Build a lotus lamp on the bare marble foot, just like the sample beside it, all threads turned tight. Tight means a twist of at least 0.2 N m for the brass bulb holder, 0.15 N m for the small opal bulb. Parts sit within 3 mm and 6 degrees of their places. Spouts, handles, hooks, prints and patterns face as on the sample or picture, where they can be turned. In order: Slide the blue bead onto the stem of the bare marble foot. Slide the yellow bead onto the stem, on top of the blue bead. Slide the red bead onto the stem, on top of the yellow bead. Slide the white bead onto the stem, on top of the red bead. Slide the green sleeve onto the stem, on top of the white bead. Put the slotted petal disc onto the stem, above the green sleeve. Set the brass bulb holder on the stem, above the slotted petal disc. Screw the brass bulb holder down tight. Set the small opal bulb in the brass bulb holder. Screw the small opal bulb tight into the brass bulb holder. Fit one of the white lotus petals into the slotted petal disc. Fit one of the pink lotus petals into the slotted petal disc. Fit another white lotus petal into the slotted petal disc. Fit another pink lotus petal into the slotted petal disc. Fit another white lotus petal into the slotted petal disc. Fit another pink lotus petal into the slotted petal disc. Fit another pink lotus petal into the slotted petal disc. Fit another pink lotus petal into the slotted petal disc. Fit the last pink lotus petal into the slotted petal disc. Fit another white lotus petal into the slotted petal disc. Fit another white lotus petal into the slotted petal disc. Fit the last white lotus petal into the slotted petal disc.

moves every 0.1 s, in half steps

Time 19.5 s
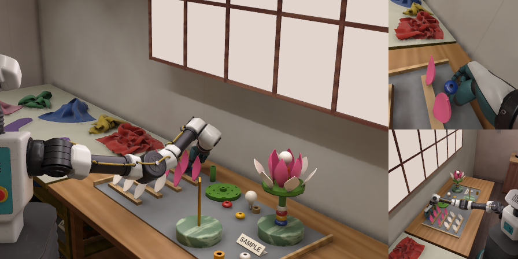C519 R495720774459591504509500600024t515519625i515573626m506543574r490540566l478539559e461684689

Rt500508498i501492498m500500497r500500497l501500497
hold
Rt500509499i501492499m500500497r500500497
R497488495t500509499m500500497r500500497l501501497
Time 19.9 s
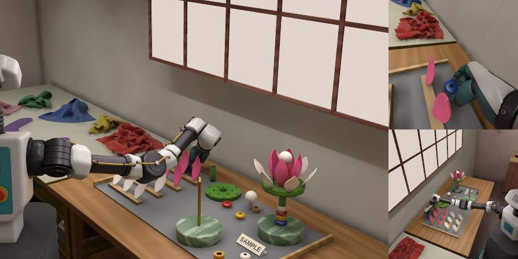C519 R495720774459591504509500600023t515520624i516571625m506543571r490540563l479539557e461684689

R497474495i500492499m500500497
R498450498502498498500t501510498i501490498m500500497r500500497
R500424502504498499500m500500497r500500497l500500498
R495404503506498499500t500511498i501489498m500500497l500500498
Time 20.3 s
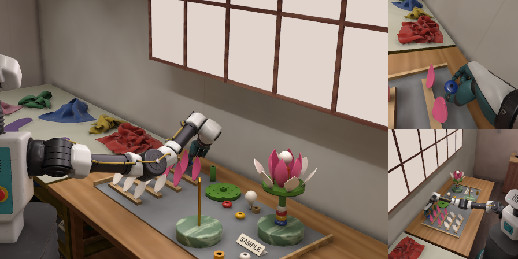C519 R495712775460591504507499600022t515521624i515572625m506544568r490540560l479540554e461681690

R488394502508498501500t500512498i501488497m500500497r500501497l500500498
R474396496506494503500m500500497l500501498
R459402489503492505500t501512498
R441422489499490504500m500501498r500501499
